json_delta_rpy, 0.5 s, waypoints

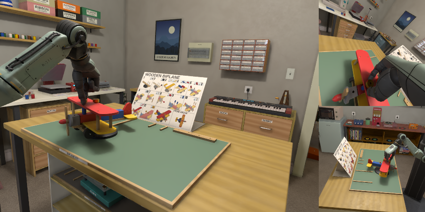R 333 -307 171, 0 0 -100, 89 -45 0, 9, tips 13 37 148, 26 75 150, 8 54 84, -14 50 74. Base. Camera -495 -254 332, 89 -40 -22, -40 -91 5

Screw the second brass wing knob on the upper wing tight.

{"arm": {"position": {"x": 0.0, "y": 0.4, "z": 0.6}, "grip": 0.15, "thumb": {"thumb_x": 7.3, "thumb_y": -6.4, "thumb_z": 0.0}, "index": {"index_x": -5.5, "index_y": 5.2, "index_z": 0.0}, "middle": {"middle_x": 0.0, "middle_y": -0.1, "middle_z": -0.4}, "ring": {"ring_x": 0.0, "ring_y": 0.0, "ring_z": -0.3}}, "base": {"forward": -0.3, "left": 0.0, "turn_left": 0.0}}
